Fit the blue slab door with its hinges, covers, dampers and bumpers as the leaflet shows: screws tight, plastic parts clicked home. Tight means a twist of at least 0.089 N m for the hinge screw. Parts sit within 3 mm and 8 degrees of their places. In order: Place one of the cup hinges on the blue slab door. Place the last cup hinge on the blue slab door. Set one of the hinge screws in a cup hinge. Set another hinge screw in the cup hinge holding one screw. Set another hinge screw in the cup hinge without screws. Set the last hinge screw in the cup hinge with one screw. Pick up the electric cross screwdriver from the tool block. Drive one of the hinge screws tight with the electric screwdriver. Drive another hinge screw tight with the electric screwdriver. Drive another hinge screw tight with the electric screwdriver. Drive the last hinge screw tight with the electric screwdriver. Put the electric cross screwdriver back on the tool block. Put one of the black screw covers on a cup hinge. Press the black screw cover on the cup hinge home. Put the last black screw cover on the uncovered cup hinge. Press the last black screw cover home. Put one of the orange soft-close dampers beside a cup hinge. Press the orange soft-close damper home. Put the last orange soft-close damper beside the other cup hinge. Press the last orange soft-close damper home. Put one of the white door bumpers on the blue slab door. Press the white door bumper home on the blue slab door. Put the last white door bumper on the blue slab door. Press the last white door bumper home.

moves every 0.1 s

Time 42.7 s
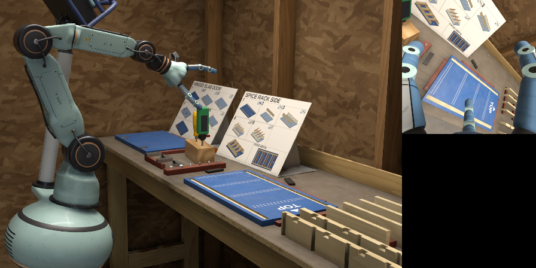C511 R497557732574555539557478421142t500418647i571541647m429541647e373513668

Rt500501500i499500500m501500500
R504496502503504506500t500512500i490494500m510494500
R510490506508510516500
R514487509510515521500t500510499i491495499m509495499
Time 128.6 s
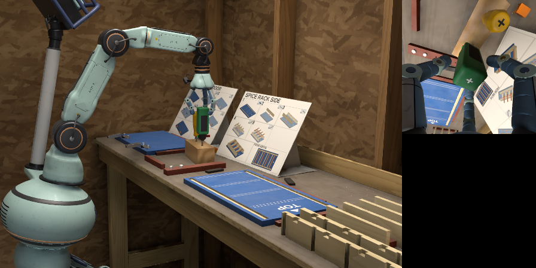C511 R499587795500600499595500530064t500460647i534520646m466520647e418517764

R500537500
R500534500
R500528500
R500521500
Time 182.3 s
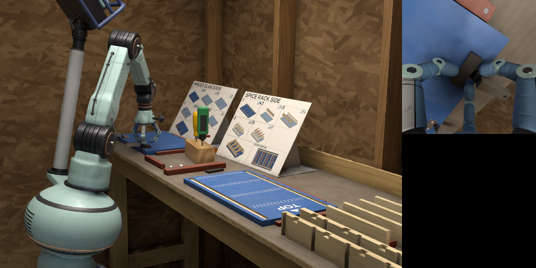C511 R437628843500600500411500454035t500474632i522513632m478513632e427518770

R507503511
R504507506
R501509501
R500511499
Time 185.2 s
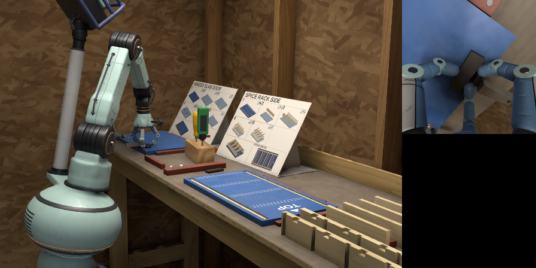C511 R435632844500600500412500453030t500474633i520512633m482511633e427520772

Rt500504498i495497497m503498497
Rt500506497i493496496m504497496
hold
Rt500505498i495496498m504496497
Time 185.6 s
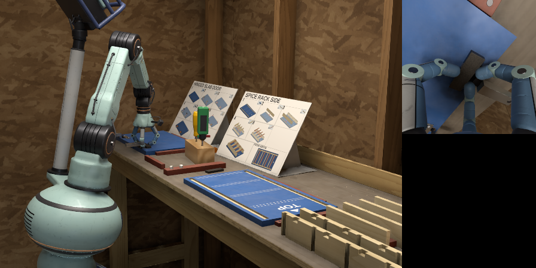C511 R435632844500600500412500453025t500476632i515511631m484510631e427520772

R500499500t500505498i497496499
R500497501
R500497501m502497499
hold
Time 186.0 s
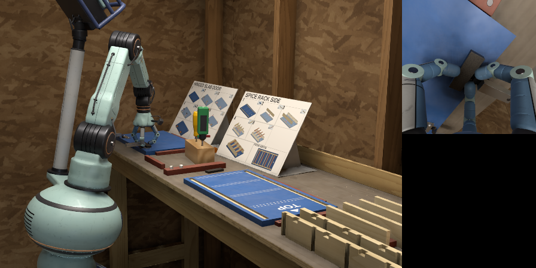C511 R435631844500600500412500453024t500477632i514510631m485510631e427519772

hold
R500498500
R500497500i499495498m501496499
hold
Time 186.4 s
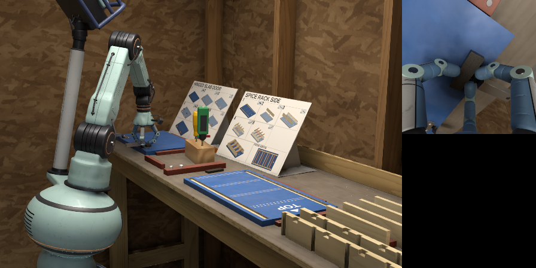C511 R435630844500600500412500453023t500477632i514510631m486510631e427519771

hold
hold
R499494500500501501500
R498490500499501502500
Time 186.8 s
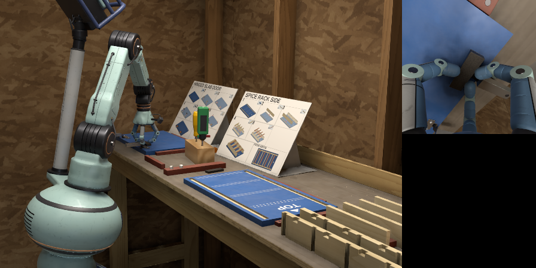C511 R435629844499600500411499454023t500476632i514510631m486510631e427519771

R498497500
R499507500
R500511500
R500509499
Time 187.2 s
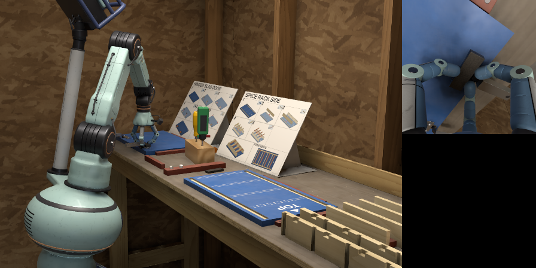C511 R434631844498600499411498454023t500476632i514510631m486510631e427520772

hold
R500501500
Rt500506497i500495498m500495499
hold
Rt500504498i500497499m500497499
Rt500501500i500499500m500499500
Rt500499500i501501500m499501500
Rt500497500i503502500m497502500
Rt500496500i504502500m496502500
hold
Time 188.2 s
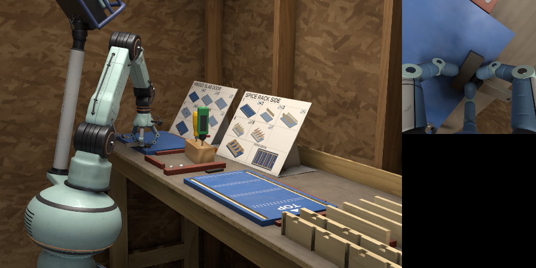C511 R434632844498600499411498454029t500473632i517511631m484511631e427520772

Rt500499500i504502501m496502501
Rt500501500i504501501m496501501
Rt500502500
Ri503500501m497500501
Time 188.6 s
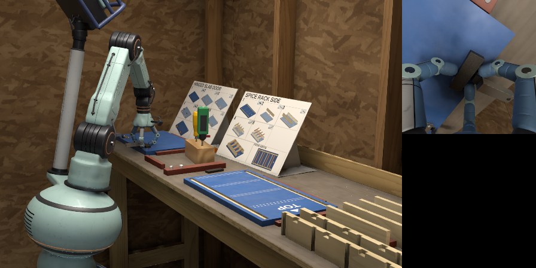C511 R434632844498600499411498454035t500473633i521513632m479513632e427520772

R500499500
R500493500501500499500
R501488501
R507492503
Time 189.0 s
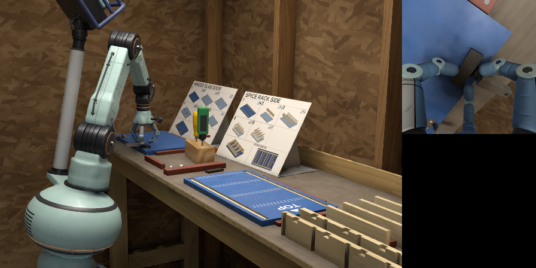C511 R435628844499600500411500454036t500474633i522513633m478513632e427519771

R512500506
R509506505
R503509502
R500511500
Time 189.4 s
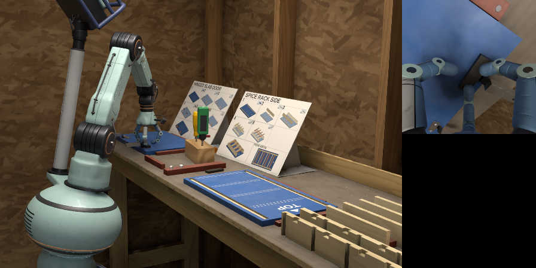C511 R438630846499600500411499454036t500474633i522512631m478512631e428520773

R500514499
R500517500500500499500i500501502m500501502
R500520500
R501520500i500502505m500502505
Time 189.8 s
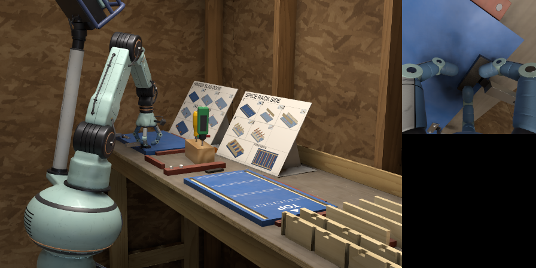C511 R438632845499600501411500454036t500474633i523511627m477511628e428521774

Ri500503507
Ri500503508m501503507
Ri501504509m501503508
Ri501504510m501504509
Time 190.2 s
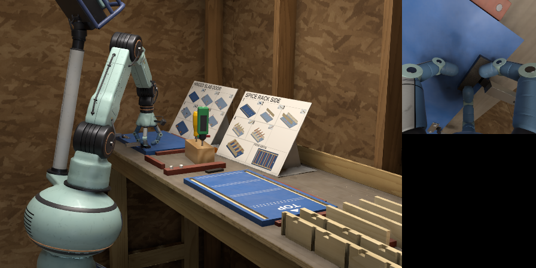C511 R438631846499600501411499454036t500474633i522512628m477512629e428521774

Ri501504510m501504509
R501517500t500498500i503506510m498505509
R500505500i504506510m498506509
R499492499m497506508
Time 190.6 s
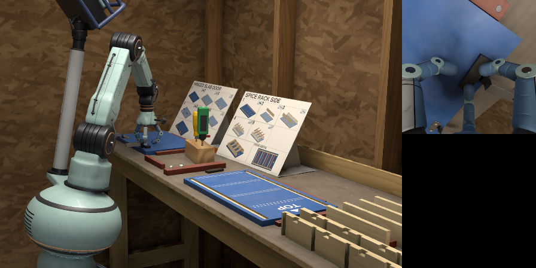C511 R438630846499600500411499454037t500472633i522513634m478513635e428521773

R493492496i506507507m496506506
R488497493i504504502m497503501
R491502495i499498496m500498496
R497506499i498496494m501496495
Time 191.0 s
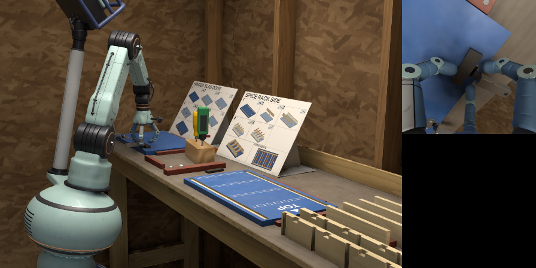C511 R435629844500600500411500454043t500472633i526517637m475517636e427519770

R500510501i498496495m501497496
R500512500i499498497
hold
R500502500m500500499
